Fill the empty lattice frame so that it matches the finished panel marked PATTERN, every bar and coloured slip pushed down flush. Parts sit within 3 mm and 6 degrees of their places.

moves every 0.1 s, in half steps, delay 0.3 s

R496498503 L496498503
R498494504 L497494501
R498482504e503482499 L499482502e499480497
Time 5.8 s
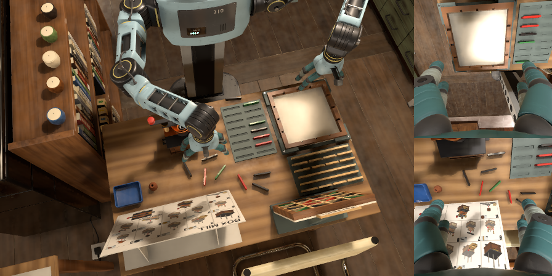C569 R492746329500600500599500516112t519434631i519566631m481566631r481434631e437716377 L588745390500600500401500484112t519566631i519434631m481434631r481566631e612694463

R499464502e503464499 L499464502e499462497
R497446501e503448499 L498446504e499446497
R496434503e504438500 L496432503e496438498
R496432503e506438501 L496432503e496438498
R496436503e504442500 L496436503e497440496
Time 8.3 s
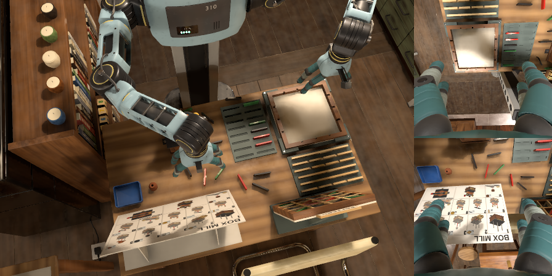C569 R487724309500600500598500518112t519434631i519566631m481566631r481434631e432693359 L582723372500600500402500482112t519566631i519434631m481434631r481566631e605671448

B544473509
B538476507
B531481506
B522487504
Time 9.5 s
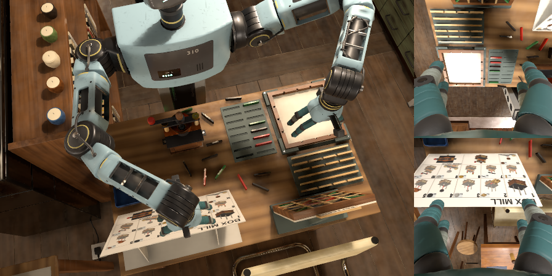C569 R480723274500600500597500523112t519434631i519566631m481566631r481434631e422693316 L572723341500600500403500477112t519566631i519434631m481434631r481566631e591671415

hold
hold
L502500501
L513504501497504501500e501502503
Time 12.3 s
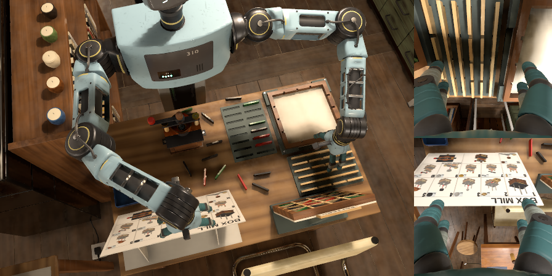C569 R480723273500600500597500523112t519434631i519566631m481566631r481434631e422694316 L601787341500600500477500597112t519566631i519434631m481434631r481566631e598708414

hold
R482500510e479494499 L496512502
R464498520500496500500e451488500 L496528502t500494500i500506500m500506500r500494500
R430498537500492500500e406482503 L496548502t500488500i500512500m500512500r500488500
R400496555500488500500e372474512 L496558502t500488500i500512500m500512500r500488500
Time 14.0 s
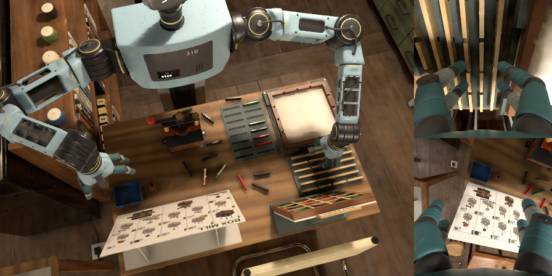C569 R423722304501600499584500554112t519434631i519566631m481566631r481434631e363692340 L601798341500600500477500597041t519527631i519469632m481469632r481531632e598711411

R377498572502482501500 Lt500495499i500506499m500506499r500494499
R399498560503488502500e475518605 Lt500499499i500503499m500503499r500497499e501500498
R432498540502492504500e489502571 Lt500494498i500507497m500507497r500493497
R460498522e493496541 Lt500499500i500503500m500503500r500497500
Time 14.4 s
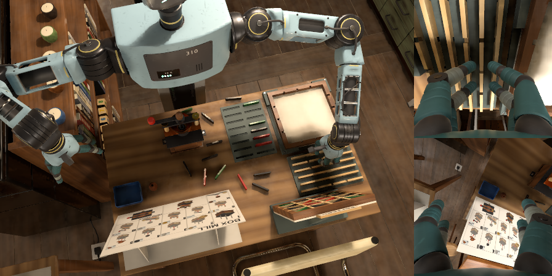C569 R400722316502600499576500565112t519434631i519566631m481566631r481434631e350699362 L601798341500600500477500597014t519514631i519484631m481484631r481516631e598711411

Re498494518 Lt500494498i500510496m500510496r500490496
Lt500488495i500519491m500519491r500481491
Lt500498499i500503499m500503499r500497499
Lt500505502i500494503m500494503r500506503
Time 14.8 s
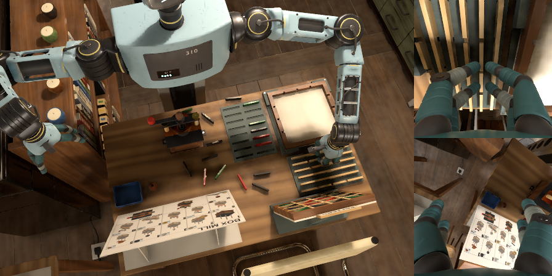C569 R389722322501600500573500568112t519434631i519566631m481566631r481434631e347701376 L601798341500600500477500597005t519511630i519489630m481489630r481511630e598711411

Li500493504
Lt500504502
hold
hold
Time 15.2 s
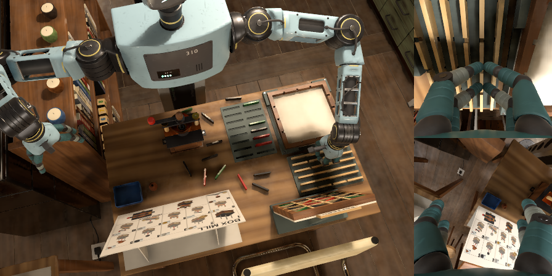C569 R389722322500600500573500568112t519434631i519566631m481566631r481434631e346701377 L601798341500600500477500597002t519510630i519492629m481491629r481509629e598711411

R500498504 L499498502
hold
hold
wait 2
R499500502 L504506500
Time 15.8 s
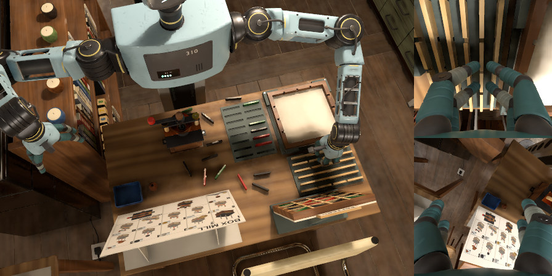C569 R389722323500600500573500568112t519434631i519566631m481566631r481434631e346701377 L601798341500600500477500597008t519512631i519488631m481488631r481512631e598711411

L507514500
L507520500500502500500
L504520500
L502522501
L501524503
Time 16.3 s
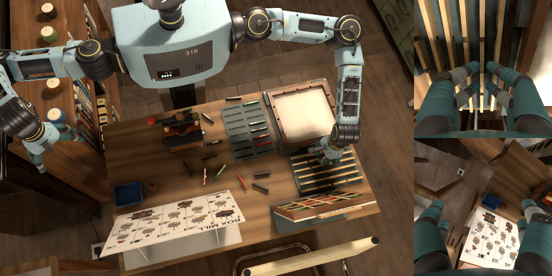C569 R389722323500600500573500568112t519434631i519566631m481566631r481434631e346701377 L602800341500600500477500597008t519512631i519488631m481488631r481512631e598711410

L499522502
L499518502
hold
L501506503
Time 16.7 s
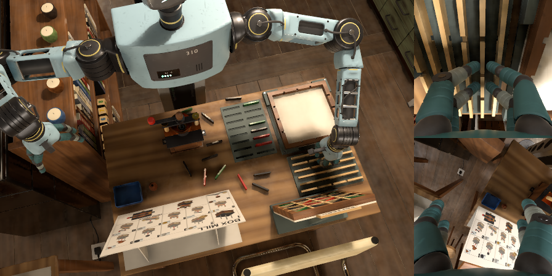C569 R389722323500600500573500568112t519434631i519566631m481566631r481434631e346701377 L602804341500600500478500598008t519512631i519488631m481488631r481512631e598713409

hold
Lt500495500i500505500m500504500r500496500
hold
Lt500495500i500506500
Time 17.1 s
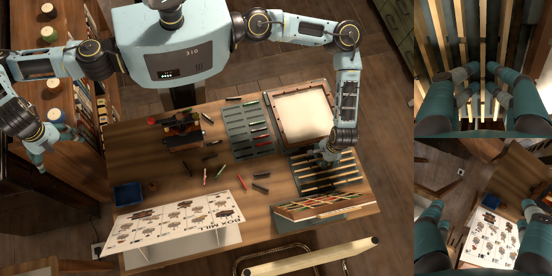C569 R389722323500600500573500568112t519434631i519566631m481566631r481434631e346701377 L602806341500600500478500598008t519512631i519488631m481488631r481512631e598714408

Lt500495498i500510496m500508497r500492497
Lt500483490i500527483m500525485r500475485
Lt500473481i500540467m500538470r500462470
L499498502t500471479i500543462m500541465r500459465
